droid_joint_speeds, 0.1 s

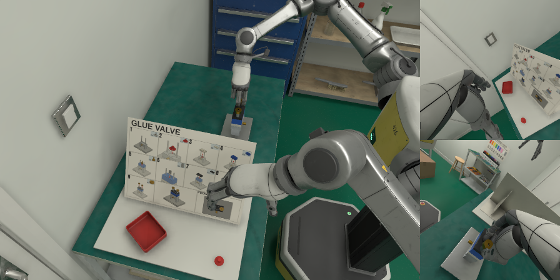R joints 105 64 -118 90 -22 50 96, 606 -165 162, 0 0 -100, -5 100 0, 19, tips 15 32 135, 26 67 136, 6 68 136, -11 43 71. L joints 127 104 -94 120 99 -78 42, 526 422 414, 0 0 -100, -100 0 0, 104, tips 9 10 133, 25 -112 135, 7 -113 135, -11 -113 131. Torso joints 642. Base. Camera 537 730 963, 13 -63 -77, -97 -23 2

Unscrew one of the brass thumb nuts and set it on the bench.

[-0.11, -0.15, 0.14, -0.29, 0.01, 0.53, -0.52, 0.97, 0.010, 0.053, -0.018, -0.011, -0.023, -0.012, 0.000, -0.032, -0.008, 0.000, 0.000, -0.031, 0.00, 0.00, 0.00, 0.00, 0.00, 0.00, 0.00, 0.00, 0.000, 0.000, 0.000, 0.000, 0.000, 0.000, 0.000, 0.000, 0.000, 0.000, 0.000, 0.000, 0.000, 0.000, 0.000, 0.00]
